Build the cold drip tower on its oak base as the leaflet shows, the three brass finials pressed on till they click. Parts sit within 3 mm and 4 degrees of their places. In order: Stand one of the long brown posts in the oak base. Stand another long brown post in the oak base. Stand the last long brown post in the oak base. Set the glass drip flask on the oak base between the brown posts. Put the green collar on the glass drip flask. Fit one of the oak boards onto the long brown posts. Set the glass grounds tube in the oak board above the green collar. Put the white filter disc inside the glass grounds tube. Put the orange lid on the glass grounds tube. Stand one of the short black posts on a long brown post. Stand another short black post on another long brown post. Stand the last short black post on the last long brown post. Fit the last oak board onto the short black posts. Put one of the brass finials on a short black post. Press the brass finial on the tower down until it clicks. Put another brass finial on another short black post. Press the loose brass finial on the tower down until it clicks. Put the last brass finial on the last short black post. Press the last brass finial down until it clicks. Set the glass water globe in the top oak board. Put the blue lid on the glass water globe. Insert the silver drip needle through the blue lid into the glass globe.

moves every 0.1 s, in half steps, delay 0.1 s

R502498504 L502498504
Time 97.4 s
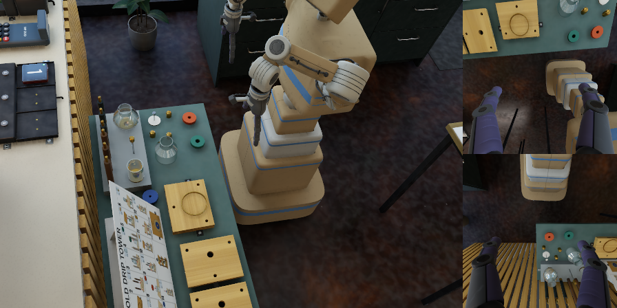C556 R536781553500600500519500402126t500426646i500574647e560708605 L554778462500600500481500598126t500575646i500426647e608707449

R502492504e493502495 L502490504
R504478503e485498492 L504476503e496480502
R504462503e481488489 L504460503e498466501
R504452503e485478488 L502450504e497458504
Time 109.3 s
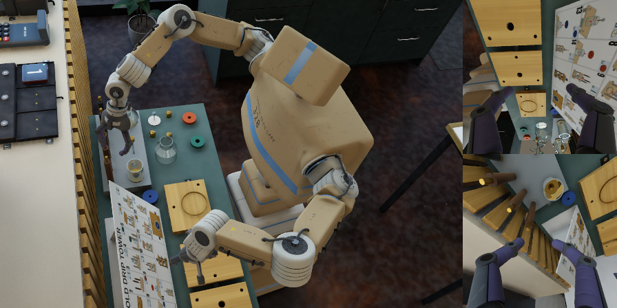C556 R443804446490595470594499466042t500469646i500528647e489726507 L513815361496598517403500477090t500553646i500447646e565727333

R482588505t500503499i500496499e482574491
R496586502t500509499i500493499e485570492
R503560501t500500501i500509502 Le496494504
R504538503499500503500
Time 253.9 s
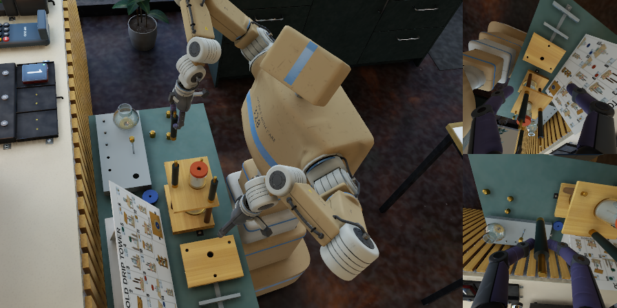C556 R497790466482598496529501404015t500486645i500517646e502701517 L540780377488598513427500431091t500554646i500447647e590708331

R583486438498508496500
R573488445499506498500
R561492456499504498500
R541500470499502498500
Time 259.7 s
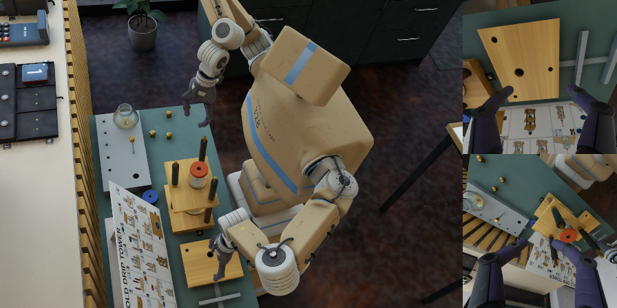C556 R507772461485597481578500437041t500471646i500528646e509695528 L532848371484599497521500402091t500554646i500447647e560747333

R480498532497462504500 L508534498e507544496
R481498534496462502500 L504516500499498503500e512534492
R481498534496462502500 Le505514497
R481498534496462502500 L501498502500500500500
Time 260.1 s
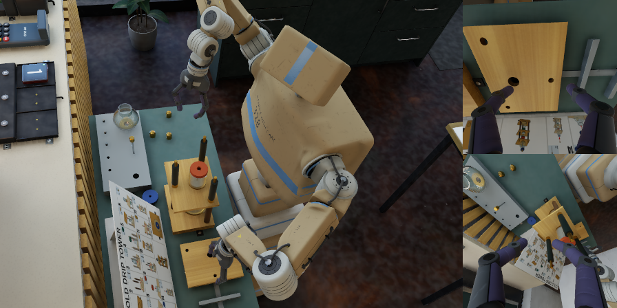C556 R502772468490596474593500462041t500471646i500528646e506700541 L533854370483598496524500403091t500554646i500447647e561753332

R483498533496462502500
R484496535496462502500
R484494535496460502500e506520544
R486492534496462502500
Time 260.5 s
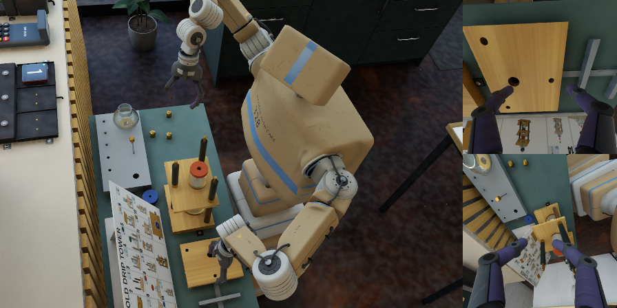C556 R498772475498595469600500491041t500471646i500528646e507706552 L533853370484599496524500403091t500554646i500447647e561753332

R486490534496462502500
R485488537496464500500
R485488537497468499500
R488490533498478501500
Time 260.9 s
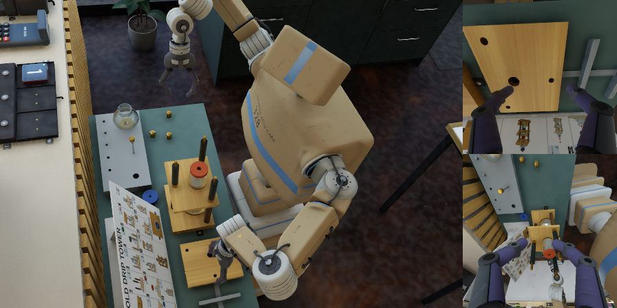C556 R495770483507594467598499518040t500471646i500528646e508710559 L533853370484599496523500403091t500554646i500447647e561753332

R492492524501488502500
R498496514
hold
hold
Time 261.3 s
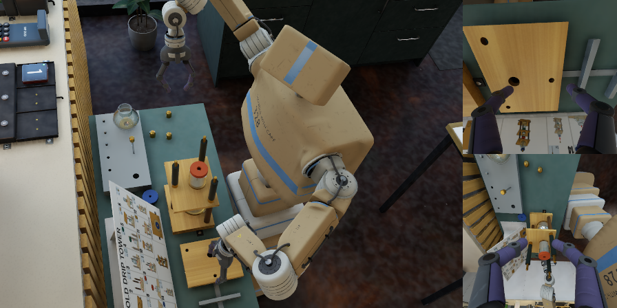C556 R493769487508594467597500523041t500471646i500528646e509711561 L533853370484599496523500403091t500554646i500447647e561753332

hold
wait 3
R504498498
hold
hold
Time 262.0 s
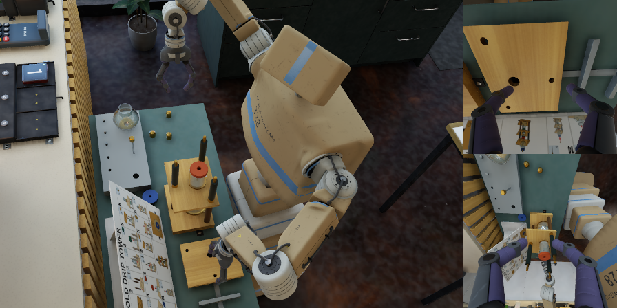C556 R493769486508594467597500523041t500471646i500528646e509710560 L533853370484599496523500403091t500554646i500447647e561753332

hold
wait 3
L504508498
L504520498
L504526498501502502500
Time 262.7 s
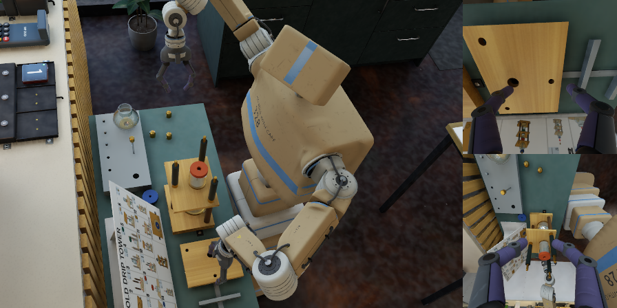C556 R493769486508594467597500523041t500471646i500528646e509710560 L533856370484599496524500403091t500554646i500447647e561755332

L504524500
L502520499
L503516501
L503508501
